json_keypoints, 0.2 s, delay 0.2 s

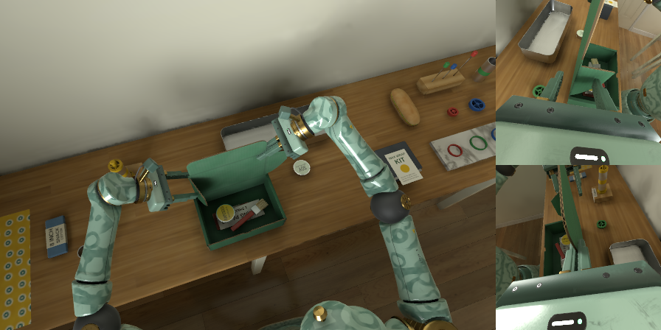R 658 34 231, -8 81 -58, 99 10 0, 2. L 629 243 188, 12 -82 -56, -99 -15 0, 55. Base. Camera 291 159 962, 42 -10 -90, -23 -97 0
{"right": {"points": [668.0, -63.8, 299.8, 647.0, 32.6, 230.5, 669.3, 34.9, 230.6]}, "left": {"points": [614.3, 341.1, 256.0, 591.8, 237.7, 188.0, 666.3, 248.7, 188.4]}, "base": [0.0, 0.0, 0.000]}

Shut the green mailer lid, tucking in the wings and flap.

{"right": {"points": [667.7, -62.4, 299.1, 648.7, 34.2, 229.6, 668.6, 36.1, 229.8]}, "left": {"points": [630.3, 312.3, 252.1, 627.2, 212.1, 184.9, 653.7, 214.7, 185.1]}, "base": [0.1, 0.0, 0.000]}
